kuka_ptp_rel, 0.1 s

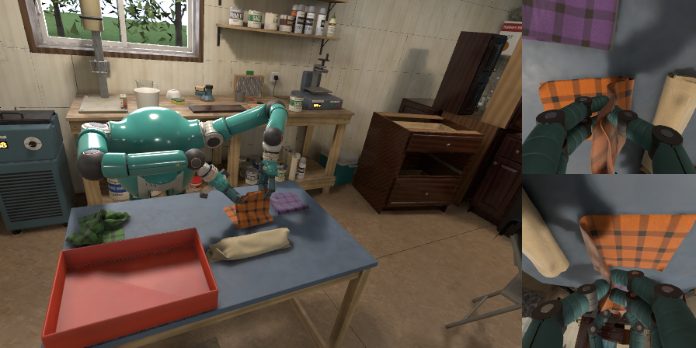R joints 125 30 -74 90 90 -49 -97, 491 235 101, 11 68 -73, -98 -3 -17, 0, tips 0 -9 143, 12 8 145, -12 6 144. L joints 9 121 27 109 -66 72 35, 482 354 98, 18 -8 -98, 98 3 18, 0, tips 0 5 143, 12 -7 145, -12 -7 145. Torso joints 321. Base. Camera 1330 -113 689, -79 40 -46, 40 91 11

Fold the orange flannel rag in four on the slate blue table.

R: PTP_REL {A1 0.14, A2 0.24, A3 -0.66, A4 1.93, A5 -1.99, A6 0.15, A7 2.43}
L: PTP_REL {A1 1.32, A2 -2.36, A3 -0.08, A4 2.56, A5 -2.38, A6 1.13, A7 2.19}
